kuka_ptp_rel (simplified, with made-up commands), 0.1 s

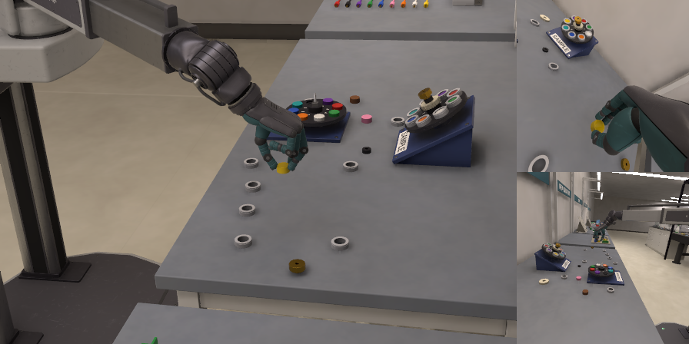R joints 41 87 258 31 -65 -60, 715 -444 125, 0 -1 -100, 98 20 0, 18, tips 15 30 122, 23 62 123, 6 62 123, -8 30 72, -18 31 64. Torso joints 708. Base. Camera 1008 -1847 831, -21 87 -45, 98 20 -7

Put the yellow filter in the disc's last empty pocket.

PTP_REL {A1 -1.51, A2 0.06, A3 -11.5, A4 0.26, A5 -1.42, A6 -1.82}
GRIP(2.9)
